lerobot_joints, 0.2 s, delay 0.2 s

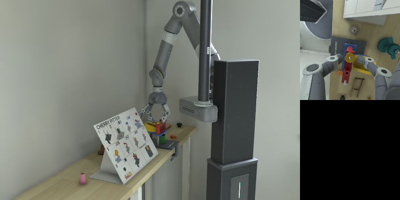R joints -41 22 -12 137 4 26 -34, 372 182 173, 0 0 -100, 67 74 0, 35, tips 0 -31 176, 30 125 157, 0 28 178, -30 125 157. Torso joints 927. Base. Camera -1246 993 654, 89 -42 -19, -43 -90 0
{"j1.pos": -41.1, "j2.pos": 21.6, "j3.pos": -11.7, "j4.pos": 136.7, "j5.pos": 4.3, "j6.pos": 26.2, "j7.pos": -34.1, "grip.pos": 23, "thumb_x.pos": 0.0, "thumb_y.pos": -30.5, "thumb_z.pos": 175.8, "index_x.pos": 30.3, "index_y.pos": 124.7, "index_z.pos": 156.9, "middle_x.pos": 0.0, "middle_y.pos": 28.1, "middle_z.pos": 178.3, "ring_x.pos": -30.3, "ring_y.pos": 124.6, "ring_z.pos": 156.8, "t1.pos": 926.8, "forward.pos": 0.0, "left.pos": 0.0, "turn_left.pos": 0.0}

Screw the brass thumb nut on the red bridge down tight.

{"j1.pos": -35.7, "j2.pos": 21.9, "j3.pos": -5.7, "j4.pos": 136.8, "j5.pos": -1.0, "j6.pos": 25.0, "j7.pos": -49.8, "grip.pos": 24, "thumb_x.pos": 0.0, "thumb_y.pos": -31.0, "thumb_z.pos": 175.7, "index_x.pos": 30.3, "index_y.pos": 124.9, "index_z.pos": 157.2, "middle_x.pos": 0.0, "middle_y.pos": 27.7, "middle_z.pos": 178.3, "ring_x.pos": -30.3, "ring_y.pos": 125.1, "ring_z.pos": 157.4, "t1.pos": 926.8, "forward.pos": -0.2, "left.pos": 0.0, "turn_left.pos": 0.0}
